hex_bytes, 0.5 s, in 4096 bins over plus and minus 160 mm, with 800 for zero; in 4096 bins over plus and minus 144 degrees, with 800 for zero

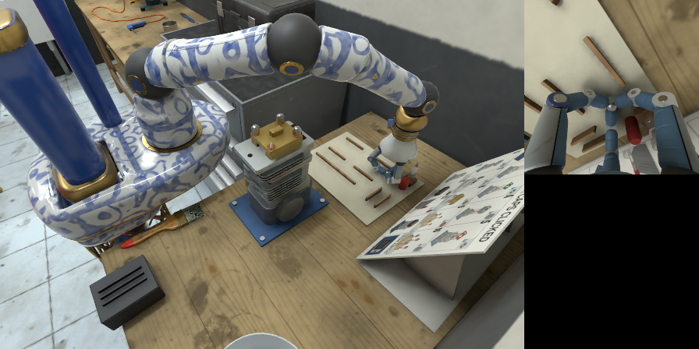R 328 611 548, 0 100 1, 83 1 -56, 10, tips 0 -13 131, 12 6 131, -11 6 132. Base. Camera 622, -3 73 68, 100 4 0

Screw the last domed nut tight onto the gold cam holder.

802800720800800800FFF800800800800800800800800800800800800
